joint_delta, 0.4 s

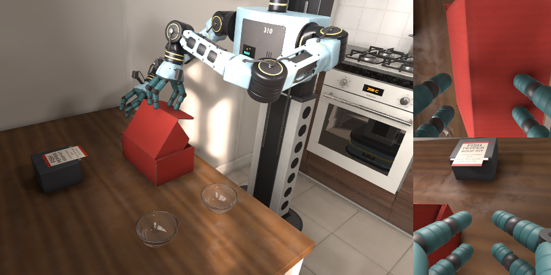R joints 1 57 -24 124 18 -42 138, 525 -228 132, 81 23 -54, 19 -97 -12, 18, tips 18 -17 131, 19 17 131, -19 17 131, -19 -17 131. L joints 75 5 -72 89 57 -103 75, 484 -51 217, 28 1 -96, -96 0 -28, 58, tips 19 37 131, 19 -37 131, -19 -36 131, -19 40 131. Torso joints 659. Base. Camera 949 720 588, -57 -67 -48, -78 62 6

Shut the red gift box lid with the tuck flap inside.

R807452372285926371211500t500499500i500500500m500501500 L499501500501499501500501t500499500i500500500m500500500r500498500 B500500500
